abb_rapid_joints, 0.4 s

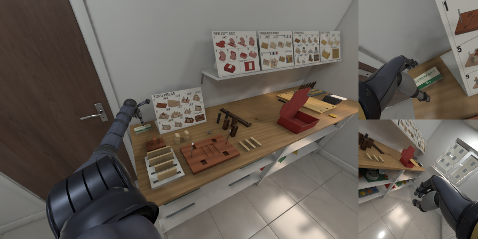R joints 0 40 -2 138 24 -64 24, 493 -247 1048, 46 8 -88, 87 15 47, 10, tips 15 34 124, 21 59 126, 4 59 125, -13 60 122, -28 62 109. L joints 2 53 38 69 27 -70 35, 387 791 955, 16 -6 -99, -29 -96 1, 96, tips 15 9 124, 21 -103 125, 4 -103 125, -12 -104 122, -28 -103 103. Torso joints 762. Base. Head 48 36. Camera 109 65 1489, 54 60 -59, 74 -67 0
T_ROB_R: MoveAbsJ [0.4,40.2,-1.7,137.6,24.2,-63.9,24.2], vmax, fine, tool0;
T_ROB_R: g_MoveTo 10.0;
T_ROB_R: Set_thumb [15.3,34.1,124.0];
T_ROB_R: Set_index [20.6,58.9,125.7];
T_ROB_R: Set_middle [4.1,59.2,125.4];
T_ROB_R: Set_ring [-12.6,60.0,121.6];
T_ROB_R: Set_little [-27.8,61.8,109.2];
T_ROB_L: MoveAbsJ [2.3,53.4,38.3,68.6,26.9,-70.3,35.4], vmax, fine, tool0;
T_ROB_L: g_MoveTo 96.0;
T_ROB_L: Set_thumb [15.4,9.4,123.6];
T_ROB_L: Set_index [20.9,-102.8,125.2];
T_ROB_L: Set_middle [3.7,-103.1,125.2];
T_ROB_L: Set_ring [-12.2,-103.8,121.7];
T_ROB_L: Set_little [-27.8,-102.5,103.3];
Set_torso [761.6];
Set_base [0.0,0.0,0.0];
Set_head [48.0,36.1];

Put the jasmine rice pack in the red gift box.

T_ROB_R: MoveAbsJ [0.3,40.2,-1.6,137.7,24.3,-63.9,24.2], vmax, fine, tool0;
T_ROB_R: g_MoveTo 10.4;
T_ROB_R: Set_thumb [15.4,33.9,124.1];
T_ROB_R: Set_middle [4.1,58.9,125.1];
T_ROB_R: Set_little [-27.0,62.0,109.2];
T_ROB_L: MoveAbsJ [5.7,53.6,35.1,61.4,26.6,-64.6,33.7], vmax, fine, tool0;
T_ROB_L: Set_thumb [15.0,8.7,124.0];
T_ROB_L: Set_index [21.4,-103.4,125.4];
T_ROB_L: Set_middle [3.8,-103.1,125.4];
T_ROB_L: Set_ring [-12.1,-103.9,121.7];
T_ROB_L: Set_little [-27.7,-102.4,103.5];
Set_head [47.9,36.1];
